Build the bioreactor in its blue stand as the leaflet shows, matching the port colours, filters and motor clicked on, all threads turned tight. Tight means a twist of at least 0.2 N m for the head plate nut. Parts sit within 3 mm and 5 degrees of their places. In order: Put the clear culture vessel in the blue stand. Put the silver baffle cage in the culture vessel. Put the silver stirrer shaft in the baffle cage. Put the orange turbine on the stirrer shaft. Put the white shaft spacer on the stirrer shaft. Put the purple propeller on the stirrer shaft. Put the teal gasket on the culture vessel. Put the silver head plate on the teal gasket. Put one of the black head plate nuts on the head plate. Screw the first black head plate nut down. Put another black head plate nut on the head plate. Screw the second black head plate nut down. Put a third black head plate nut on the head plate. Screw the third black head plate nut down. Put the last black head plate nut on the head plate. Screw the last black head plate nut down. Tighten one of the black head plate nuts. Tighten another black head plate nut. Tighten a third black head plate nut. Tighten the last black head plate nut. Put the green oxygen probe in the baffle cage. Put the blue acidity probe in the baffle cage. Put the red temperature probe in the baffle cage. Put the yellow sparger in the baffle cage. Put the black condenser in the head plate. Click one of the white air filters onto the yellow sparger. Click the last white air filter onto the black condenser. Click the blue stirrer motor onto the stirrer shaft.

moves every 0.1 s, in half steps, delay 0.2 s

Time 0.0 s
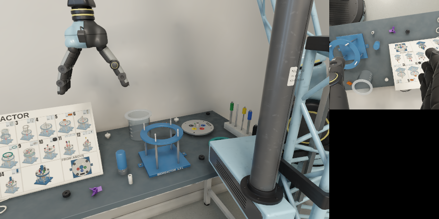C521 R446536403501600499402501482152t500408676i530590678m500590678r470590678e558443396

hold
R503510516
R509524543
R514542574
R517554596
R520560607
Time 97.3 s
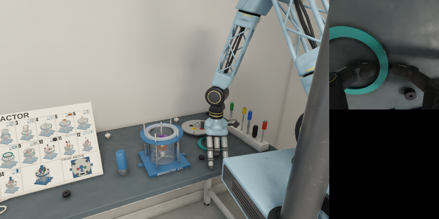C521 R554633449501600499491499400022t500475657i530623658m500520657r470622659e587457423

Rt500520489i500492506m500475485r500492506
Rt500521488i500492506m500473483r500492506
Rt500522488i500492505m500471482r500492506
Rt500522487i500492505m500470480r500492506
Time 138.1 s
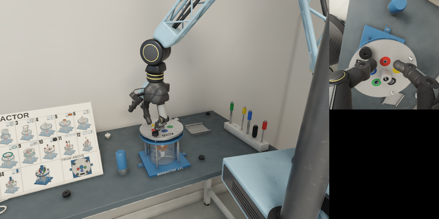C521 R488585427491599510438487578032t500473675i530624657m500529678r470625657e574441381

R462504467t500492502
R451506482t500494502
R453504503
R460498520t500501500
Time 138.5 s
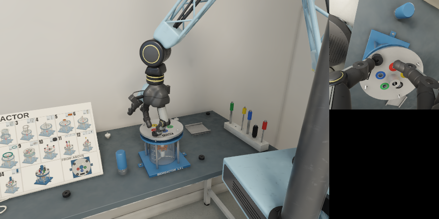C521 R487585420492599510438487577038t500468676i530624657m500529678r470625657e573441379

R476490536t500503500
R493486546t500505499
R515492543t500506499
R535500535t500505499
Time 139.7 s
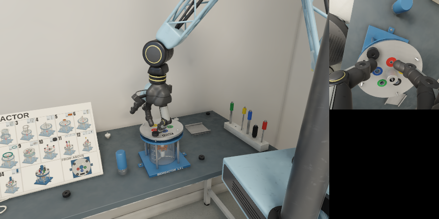C521 R490585424492599510438487578032t500474675i530624657m500529678r470625657e574441379

R453504503
R460498520t500501501
R474490536t500504500
R492488544t500506499
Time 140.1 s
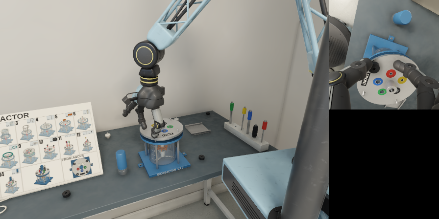C521 R482585419493599510438488578043t500463677i530624657m500529678r470625657e570442380

R515490543t500506499
R535500535t500505499
R542506512t500503499
R543514491t500501499
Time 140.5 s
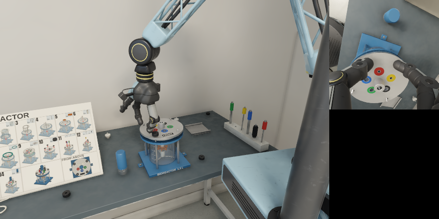C521 R480584427492599510439487578039t500467677i530624657m500529678r470625657e569443383

R535512476
R523510468
R500508462t500494502
R483504461t500492503
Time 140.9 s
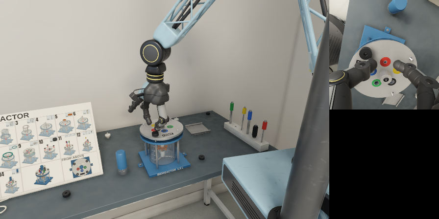C521 R488585427491599510438487578032t500474674i530624657m500529678r470625657e574441381

R485504463t500492503
R497508472t500494502
R505506485
R504500495t500501500
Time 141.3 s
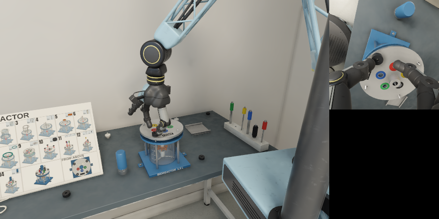C521 R488585420492599510438487577037t500468676i530624657m500529678r470625657e574441378

Rt500502499
Rt500503499
R499498502
R495498509
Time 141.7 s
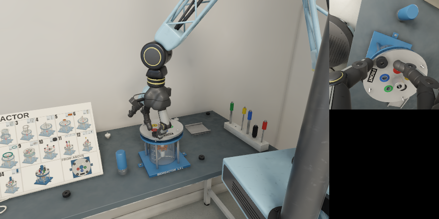C521 R489586418492599510438487578039t500466676i530624657m500529678r470625657e574441377

R485500514
R472500508
R462500500
R458498507t500505500
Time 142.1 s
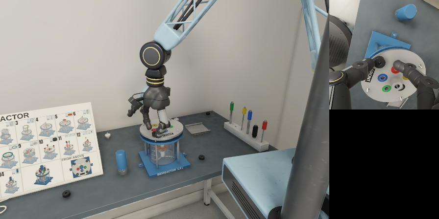C521 R488586419492599510438487578039t500467676i530624657m500529678r470625657e573441378

R462496521t500507499
R477490537t500507499
R496486545t500507499
R516490541t500503500
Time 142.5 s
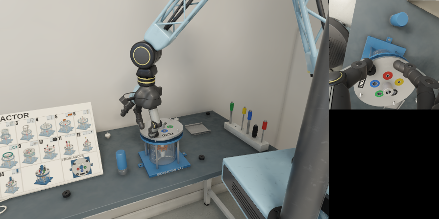C521 R480585421492599510438487578040t500465676i530624657m500529678r470625657e569443381

R531498529t500499500
R541506509
R547512492
R537508476
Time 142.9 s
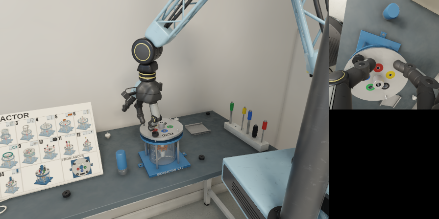C521 R482584429492599510438487578035t500471676i530624657m500529678r470625657e570443383

R524504466
R500502460t500496501
R481502462t500495501
R465502472t500495502
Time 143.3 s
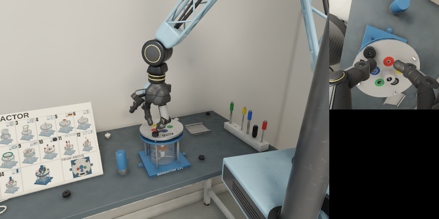C521 R489585425492599510438487578034t500472675i530624657m500529678r470625657e574441380

R455504483
R455506502
R461506517
R476496534
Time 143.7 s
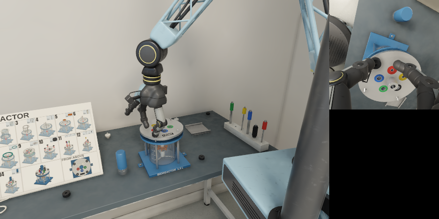C521 R484584420492599510438487578038t500468676i530624657m500529678r470625657e572441379

R496488545t500502500
R515492543t500502500
R532500531t500502499
R541506509t500502499
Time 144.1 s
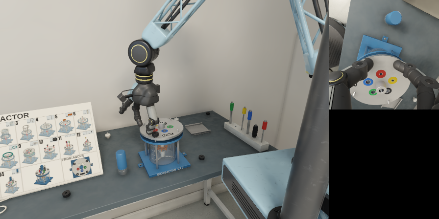C521 R479584425492599510438487578039t500466677i530624657m500529678r470625657e568443383

R545510490
R537506476
R523504468
R500502460t500495501
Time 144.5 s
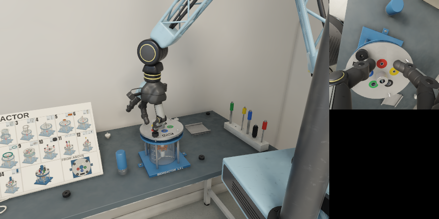C521 R486585428491599510438487578033t500473675i530624657m500529678r470625657e572442382

R485502462t500494502
R488506467
R500514473t500495502
R507510485t500496501
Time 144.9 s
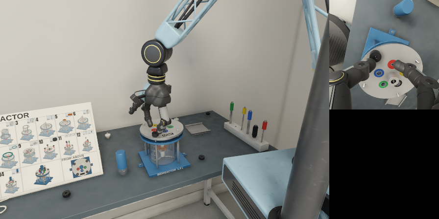C521 R489584422492599510438487578034t500471675i530624657m500529678r470625657e575441378

R504502495t500499500
Rt500501500
Rt500502499
R500496500t500503499
